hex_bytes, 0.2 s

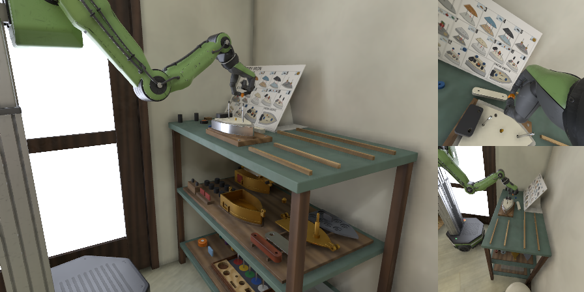R 90 103 1109, 1 99 12, 91 -6 41, 3, tips 18 34 106, 18 58 108, 6 45 65, -10 42 57. Base. Camera 1050, 0 26 97, 100 1 0

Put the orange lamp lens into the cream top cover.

8067668407DC7FF7DBFF0800800800800800800800800800800800800800800800
